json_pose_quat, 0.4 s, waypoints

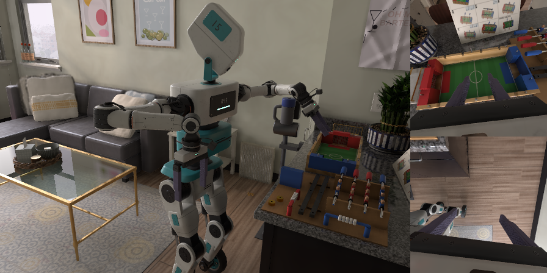R 287 -389 78, 0 0 -100, 0 -100 0, 128. L 506 415 153, 64 11 -76, 18 -98 0, 54. Base. Camera 955 -1165 655, -58 74 -34, 78 62 2
{"right": {"position": [0.287, -0.389, 0.078], "rotation": [0.000, 1.000, 0.000, 0.000], "gripper": 0.128}, "left": {"position": [0.506, 0.415, 0.153], "rotation": [0.030, -0.935, -0.083, -0.343], "gripper": 0.054}, "base": [0.000, 0.000, 0.000]}

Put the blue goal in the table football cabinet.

{"left": {"position": [0.499, 0.267, 0.151], "rotation": [0.031, -0.920, -0.080, -0.383]}}
